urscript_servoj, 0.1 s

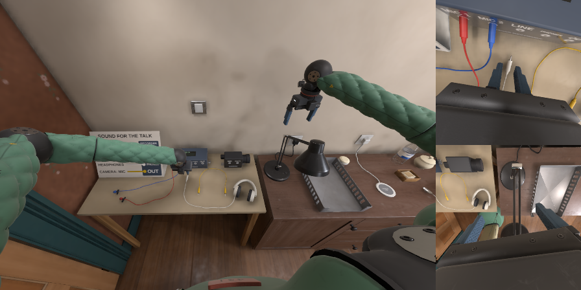R joints 41 74 -33 115 -98 103 -146, 641 -521 447, 0 0 -100, 0 -100 0, 110. L joints 81 25 -121 94 60 -50 70, 762 36 64, 24 -6 -97, -27 -96 0, 25. Torso joints 912. Base. Camera 145 -25 875, 69 -17 -70, -24 -97 0
servoj([0.7172, 1.2945, -0.5829, 2.0075, -1.7021, 1.7915, -2.5526]) # right
rq_move(0) # right
servoj([1.4068, 0.4281, -2.1198, 1.6321, 1.0554, -0.8674, 1.2200]) # left
rq_move(197) # left
set_torso([0.912])
set_base([0.000, 0.000, 0.0000])

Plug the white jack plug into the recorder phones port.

servoj([0.7170, 1.2950, -0.5827, 2.0088, -1.7019, 1.7911, -2.5517]) # right
servoj([1.3938, 0.4244, -2.1175, 1.6274, 1.0442, -0.8633, 1.2288]) # left
set_base([0.000, 0.000, -0.0004])
